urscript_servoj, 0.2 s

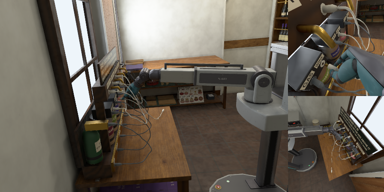R joints 13 93 182 -11 -52 94, 850 -189 298, 65 34 -68, 14 -93 -33, 0, tips 19 37 121, 16 63 122, 7 33 70, -8 29 64, -17 31 57. Torso joints 686. Base. Camera 686 1162 798, 2 -94 -34, -100 1 -8
servoj([0.2313, 1.6239, 0.182, -0.1859, -0.9110, 1.6371])
rq_move(255)
set_thumb([0.019, 0.037, 0.121])
set_index([0.016, 0.063, 0.122])
set_middle([0.007, 0.033, 0.070])
set_ring([-0.008, 0.029, 0.064])
set_little([-0.017, 0.031, 0.057])
set_torso([0.686])
set_base([0.000, 0.000, 0.0000])

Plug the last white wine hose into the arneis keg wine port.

servoj([0.2237, 1.6300, 0.192, -0.2074, -0.9516, 1.6509])
set_thumb([0.020, 0.043, 0.119])
set_index([0.017, 0.056, 0.120])
set_ring([-0.008, 0.029, 0.063])
set_little([-0.016, 0.031, 0.057])
